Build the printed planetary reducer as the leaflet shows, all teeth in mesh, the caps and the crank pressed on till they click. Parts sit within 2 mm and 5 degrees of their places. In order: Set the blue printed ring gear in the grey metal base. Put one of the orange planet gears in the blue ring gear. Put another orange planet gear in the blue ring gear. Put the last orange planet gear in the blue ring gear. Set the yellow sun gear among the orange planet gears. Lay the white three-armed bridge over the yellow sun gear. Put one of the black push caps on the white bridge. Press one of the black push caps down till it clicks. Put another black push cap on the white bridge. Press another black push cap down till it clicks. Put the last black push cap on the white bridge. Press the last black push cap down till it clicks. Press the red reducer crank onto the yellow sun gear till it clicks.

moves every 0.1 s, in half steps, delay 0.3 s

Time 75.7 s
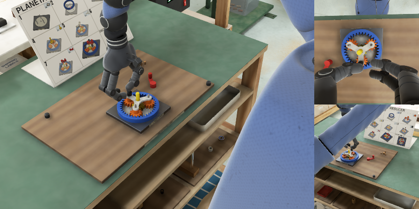C540 R471706510506600497432502427015t500480659i515518660m485518660e554579561

R500518496
Rt500498504
R498516494
Rt500497506
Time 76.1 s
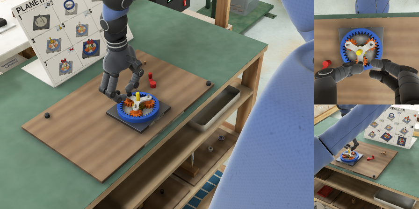C540 R471708510506600498432502427013t500482656i515518660m485518660e553581562

hold
R498512494t500494507i500503500m500503501
R498504496
R498492496t500493508
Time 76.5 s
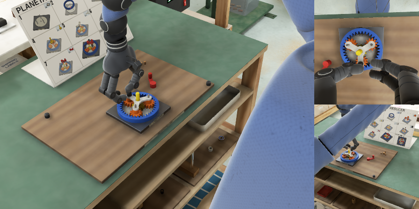C540 R471708510506600498432503427013t500482655i515518660m485518660e552581561

R494482496t500493507m500501500
R483476496
R466482492t500497501e482492488
R448492489t500502497e462498481
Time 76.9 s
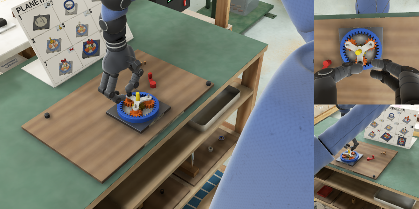C540 R470707510506600498432503427018t500479659i515520660m485520660e553580561

R427504487501500502500t500504496e444510475
R412512487502500504500e434518471
R406516487t500502498e430522466
R403518486502500504500e426524461
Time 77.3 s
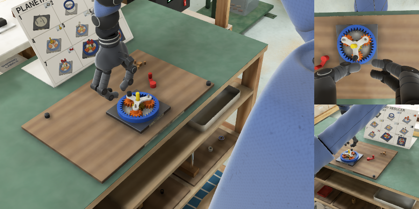C540 R463704509505600497432502427023t500474662i515521660m485520660e549579558

R403522486
R403522486504500505500
R403522486
R403522486502500506500
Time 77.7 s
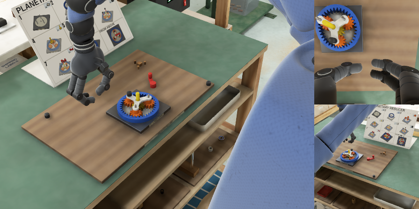C540 R444708506504600497432501427020t500478659i515521660m485520660e534582550

R408520486502500506500e434530451
R421522487e441526451
R437518489
R456516492502500504500
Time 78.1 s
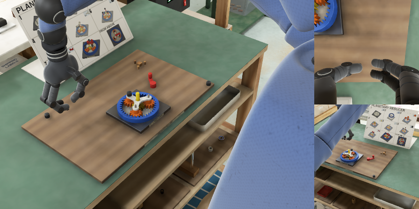C540 R424713504503600499432501427020t500478659i515521660m485520660e518588540

R474510495
R490506498502500504500
R497502499
hold
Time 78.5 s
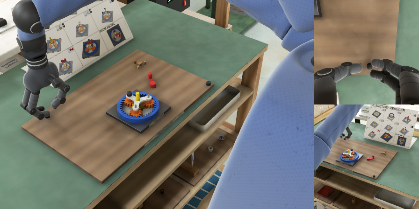C540 R410718502502600499432501427020t500478659i515521660m485520660e508593532

hold
hold
hold
hold
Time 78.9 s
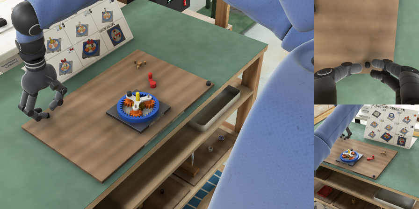C540 R408719502500600500432500427020t500478659i515521660m485520660e507594531

hold
R499508498
R498518501t500504500i500495500m500495500
R498524501t500505500
R498520501i500495500m500495500
R499512498t500499500i500499500m500499500
Rt500501499i500498499m500498499
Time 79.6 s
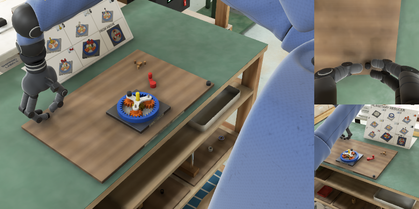C540 R408721503500600500432500427016t500480659i515519660m485518660e507595532

Rt500502500i500498500m500499500
Rt500504500i500495500m500495500
Rt500504500i500495500
Rt500504500i500495500m500495500
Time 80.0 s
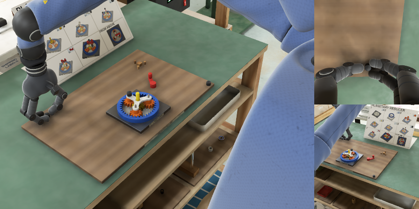C540 R408724503500600500432500427010t500482658i515515660m485515660e506597532

Rt500500499i500499499m500500499
Rt500501498i500499498m500499498
hold
Rt500503499i500498499m500498499
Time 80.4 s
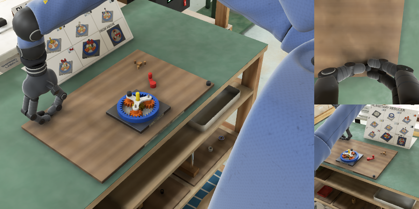C540 R408724503500600500432500427003t500485659i515511661m485511661e506597532

hold
hold
R503492497
R507484497
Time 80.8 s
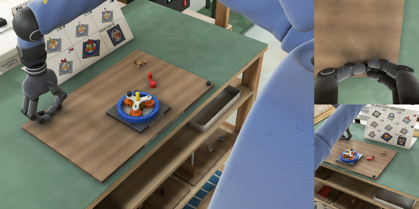C540 R408724503500600500432500427003t500485658i515512660m485511659e506597532

R520472496500502500500
R537464495500504500500
R560456494500504500500e540466529
R578454494499506498500
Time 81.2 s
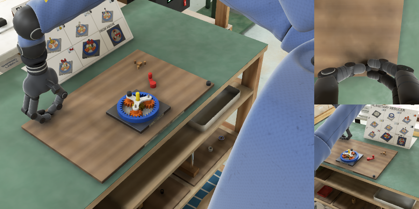C540 R409722503500600500432500427003t500486658i515512660m485512660e507597532

R594454491499506498500
R603456492497506499500
R605456491497508499500e577470550
R607456492497508499500e579468545
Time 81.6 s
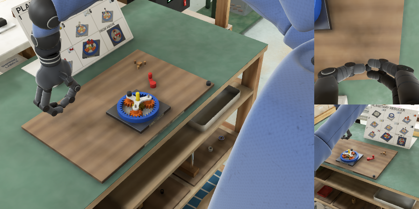C540 R422714502500600500429500430003t500486658i515512660m485512660e516589539

R606456489498508496500
R606458491498506496500
R605466491497506497500
R605478491497508497500e577490540
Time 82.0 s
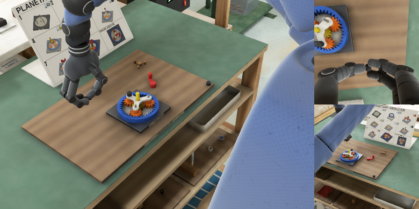C540 R445705501499600499425498433003t500486658i515512660m485511660e533582550

R598494492498508496500e566496533
R585508491499506498500e556506531
R566524492499504498500e539518527
R550532495e524524522
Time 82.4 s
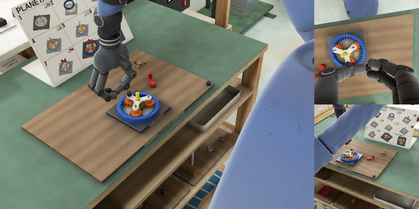C540 R467699500499600498422498438003t500486658i515512660m485511660e550578559

R528532495498502496500e509524516
R514524496
R504512498
hold
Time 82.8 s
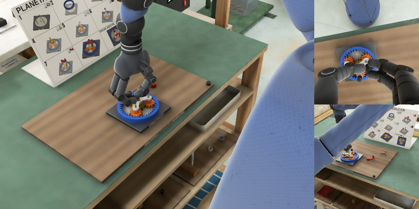C540 R480704499499600498420498439003t500486658i515512660m485511660e559580564

hold
hold
hold
hold
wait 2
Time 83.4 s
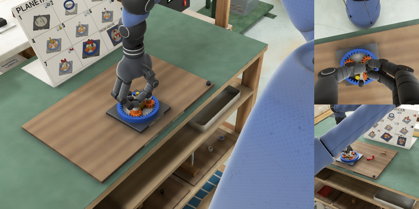C540 R481707499500600497420498440003t500486658i515512660m485511660e559582565

hold
R498502496
R497504499
R499506498
R499506498
R500510496
R501514497
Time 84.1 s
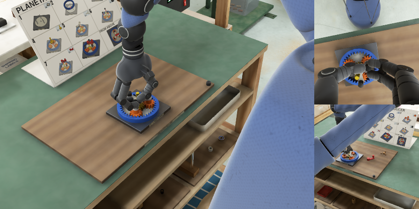C540 R480708499500600497420498440003t500486658i515512660m485511660e558583565

R501510497
hold
hold
hold
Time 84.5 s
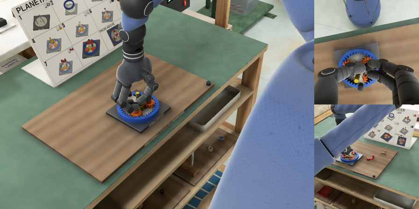C540 R480711499500600497420499440003t500486658i515512660m485511659e558584565

Rt500501500m500499500
Rt500498500i500502500m500502500
Rt500496500i500505500m500505500
Rt500495500i500506500m500506500
Ri500506500m500506500
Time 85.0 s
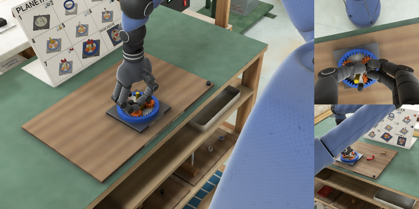C540 R480711499500600497420498440003t500486658i515512660m485511660e558585565

Ri500503500m500503500
hold
hold
R498492496
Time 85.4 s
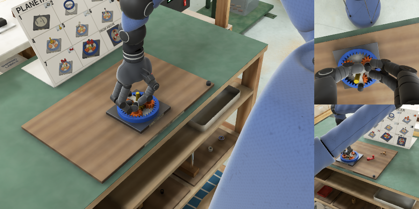C540 R480711499500600497420498440014t500481658i515517660m485517660e558585565

R498482496
R496476495
R492476490
R484484487
R478492483
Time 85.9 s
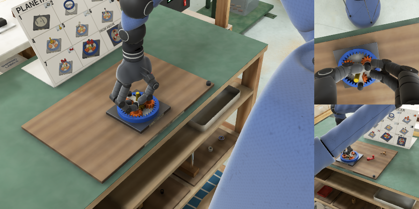C540 R480709499500600497420498440015t500480658i515518660m485518660e558584565

R481498484e482498492
R488502488
R495506493
R501514497
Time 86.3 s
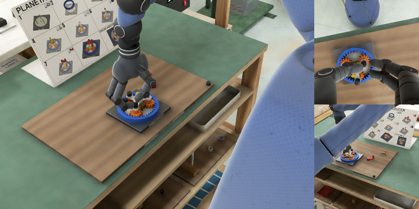C540 R477706497500600497420498440015t500480658i515518660m485518660e555582563

R501516497
R499518498
R498516496t500498503
Rt500498504
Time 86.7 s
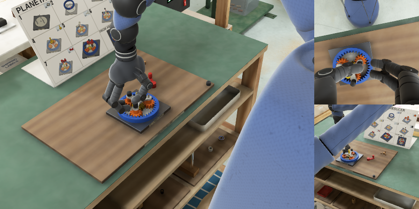C540 R476707496500600497420499440014t500481657i515518660m485518660e553582563

Rt500498506
R498514496499500503500t500497507
Rt500497507
Rt500496508
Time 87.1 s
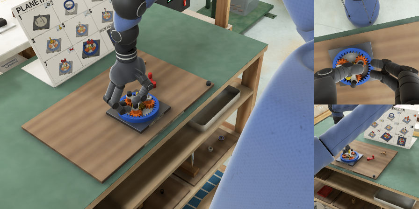C540 R476708496501600498420499440014t500482654i515518660m485518660e552583562

R497510497t500493508i500502500m500502500
R497502497t500492508
R502486499t500491508
R511468506498498501500e533482506
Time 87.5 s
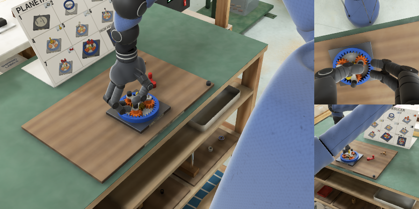C540 R476708496500600498420499440013t500482655i515518660m485518660e552583562

R526460515498496501500t500494504
R543464526501494502500t500501497
R561478538501490502500t500504495
R574492549502488499500t500504495e587498533
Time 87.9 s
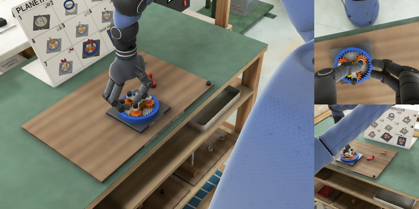C540 R476705496500600497420499440023t500475663i515520660m485520660e555581563

R583498559501488497500e595502532
R585500560502488499500e604506531
R590504560502486499500e612514530
R592510561502486499500t500501500e613520527
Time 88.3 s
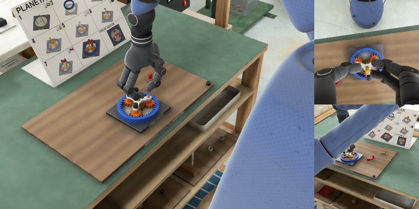C540 R488700505499600498424498435021t500477660i515520660m485520660e571578568

R590518560501486497500e608526525
R589526563501488497500e609532522
R588534561504488498500e610540520
R590536560504486498500e613544516
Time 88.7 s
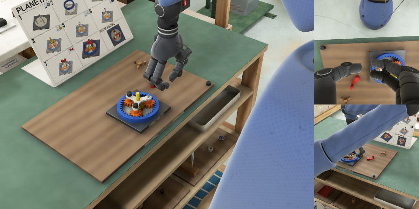C540 R507702518499600498431498428020t500477659i515520660m485520660e594580574

R587534559504486498500e609546511
R579534554502488499500e602544506
R565534542502490499500
R551530533504494498500
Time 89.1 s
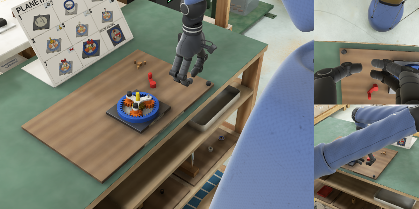C540 R526709532500600499438499421019t500478659i515520660m485520660e617588578

R530522520504496498500
R515514509
R505506502
hold
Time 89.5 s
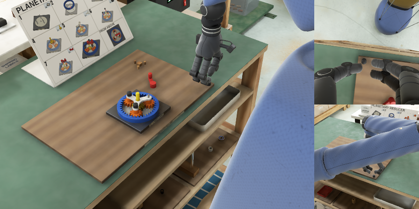C540 R540716542500600499444499417019t500478659i515520660m485520660e635596579

hold
hold
hold
hold
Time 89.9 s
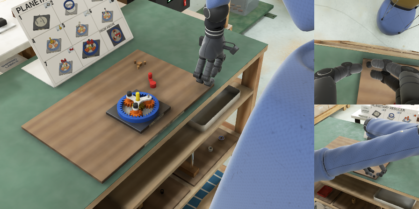C540 R542718544500600500445500416019t500478659i515520660m485520660e637598579

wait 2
R496508495
R492518492t500504500i500496500m500496500
R495524493t500505500i500495500
R498520494i500495500m500496500
R501512497t500500499i500499500m500500501
Rt500501499i500499500m500499500
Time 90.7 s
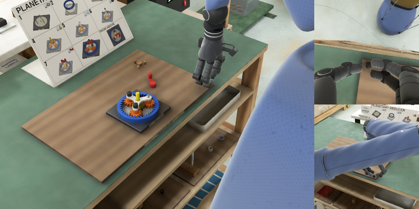C540 R541720543500600500445500416018t500479659i515520660m485519660e635599579

Rt500499500
R498496496t500501499i500498499m500498499
Rt500504500i500495500m500495500
hold
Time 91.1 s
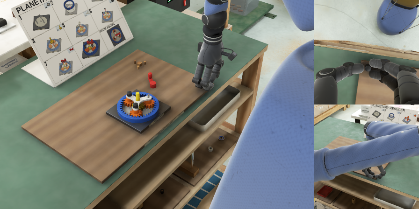C540 R541724543500600500445500416011t500482658i515516660m485517660e634601580

Rt500504501i500496501m500496501
Rt500498500i500501500m500495500
Rt500500499i500499499m500499499
Rt500502498i500498498m500499498
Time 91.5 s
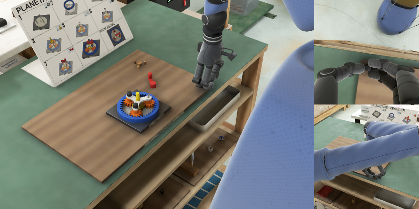C540 R541724543500600500445500416005t500485658i515512660m485513660e634601580

Rt500502499i500498499m500501499
Rm500499500
Ri500499500
hold
